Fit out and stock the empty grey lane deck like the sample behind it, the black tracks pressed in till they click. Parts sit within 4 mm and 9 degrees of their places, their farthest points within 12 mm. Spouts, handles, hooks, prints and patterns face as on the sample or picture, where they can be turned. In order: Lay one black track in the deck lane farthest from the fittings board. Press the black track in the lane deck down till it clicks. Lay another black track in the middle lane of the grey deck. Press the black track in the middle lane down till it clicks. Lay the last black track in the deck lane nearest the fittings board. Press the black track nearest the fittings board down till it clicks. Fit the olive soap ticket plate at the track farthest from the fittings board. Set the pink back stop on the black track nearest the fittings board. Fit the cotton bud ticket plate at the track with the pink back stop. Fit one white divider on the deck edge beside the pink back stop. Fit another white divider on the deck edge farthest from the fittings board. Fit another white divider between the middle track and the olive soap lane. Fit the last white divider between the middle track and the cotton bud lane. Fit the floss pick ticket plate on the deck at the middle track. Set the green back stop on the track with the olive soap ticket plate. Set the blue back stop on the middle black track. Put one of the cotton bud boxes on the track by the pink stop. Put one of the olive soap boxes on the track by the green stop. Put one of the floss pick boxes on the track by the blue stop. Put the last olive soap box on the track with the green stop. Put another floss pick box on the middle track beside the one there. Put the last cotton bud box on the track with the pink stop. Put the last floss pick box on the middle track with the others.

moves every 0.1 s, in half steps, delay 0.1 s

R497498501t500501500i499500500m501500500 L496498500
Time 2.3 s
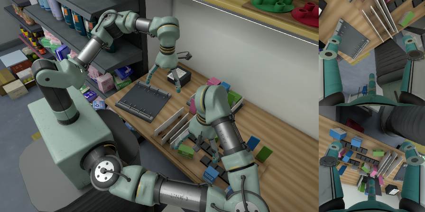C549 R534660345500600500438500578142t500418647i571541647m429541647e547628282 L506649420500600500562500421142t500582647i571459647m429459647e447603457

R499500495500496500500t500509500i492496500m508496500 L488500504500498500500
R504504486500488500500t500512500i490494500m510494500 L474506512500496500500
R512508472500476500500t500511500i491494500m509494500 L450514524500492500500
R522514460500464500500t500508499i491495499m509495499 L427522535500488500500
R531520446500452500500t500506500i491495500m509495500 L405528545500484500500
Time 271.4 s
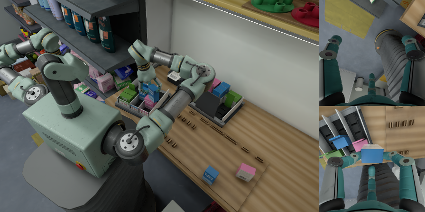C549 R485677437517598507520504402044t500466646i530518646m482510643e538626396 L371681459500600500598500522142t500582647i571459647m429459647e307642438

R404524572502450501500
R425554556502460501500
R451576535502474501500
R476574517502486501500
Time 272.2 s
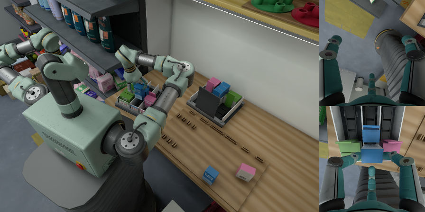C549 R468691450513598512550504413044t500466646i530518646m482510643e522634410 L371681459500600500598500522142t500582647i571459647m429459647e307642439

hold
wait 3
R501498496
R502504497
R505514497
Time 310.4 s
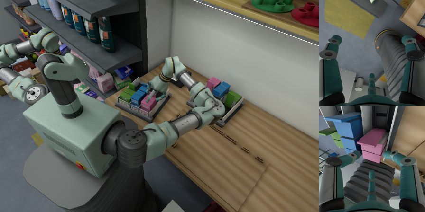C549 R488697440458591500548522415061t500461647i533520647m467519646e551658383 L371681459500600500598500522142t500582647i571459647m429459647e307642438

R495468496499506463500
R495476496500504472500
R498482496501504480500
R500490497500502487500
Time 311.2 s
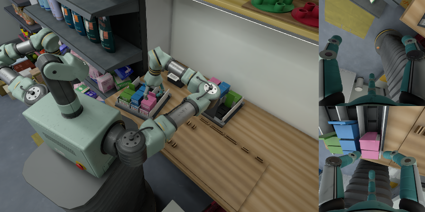C549 R487691440485599501548509413061t500461647i533520647m467519646e546645391 L371681459500600500598500522142t500582647i571459647m429459647e307642438

R526492477
R547488460500500497500
R564484449499500494500
R581480434499500492500
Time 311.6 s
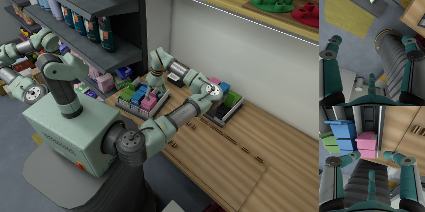C549 R490690438485599501548508413061t500461647i533520647m467519646e549644388 L371681459500600500598500522142t500582647i571459647m429459647e307642438

R593478425499500492500
R600476419499500492500
R604476417499500492500
R607476417499500492500
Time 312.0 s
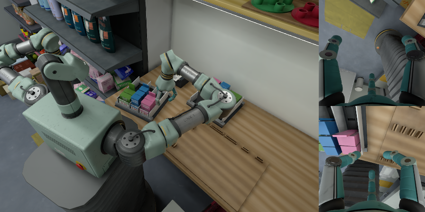C549 R505687426489599501548506413061t500461647i533520647m467519646e557640374 L371681459500600500598500522142t500582647i571459647m429459647e307642438

R606476415497500490500
R604476417497500490500
R599476420497500490500
R590480428499500492500
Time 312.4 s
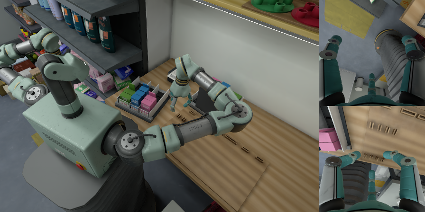C549 R523683413495600500549503413061t500461647i533520647m467519646e564636355 L371681459500600500598500522142t500582647i571459647m429459647e307642438

R577482439
R557486454499500494500
R540490466
R522494482
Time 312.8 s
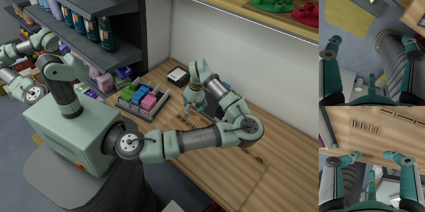C549 R536681402498600500549501413061t500461647i533520647m467519646e567634339 L371681459500600500598500522142t500582647i571459647m429459647e307642438

R510496490
R502496497
hold
hold
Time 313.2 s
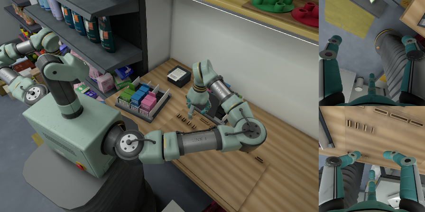C549 R539680400499600500549500413061t500461647i533520647m467519646e567633336 L371681459500600500598500522142t500582647i571459647m429459647e307642438

hold
hold
hold
hold
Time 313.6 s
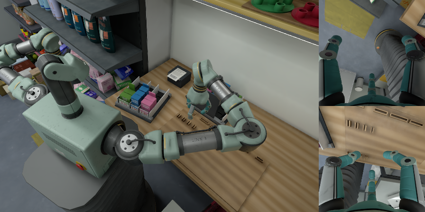C549 R539680400499600500549500413061t500461647i533520647m467519646e567633337 L371681459500600500598500522142t500582647i571459647m429459647e307642438

hold
hold
hold
hold
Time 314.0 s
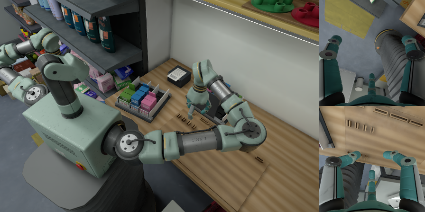C549 R539680400499600500549500413061t500461647i533520647m467519646e567633337 L371681459500600500598500522142t500582647i571459647m429459647e307642438

done
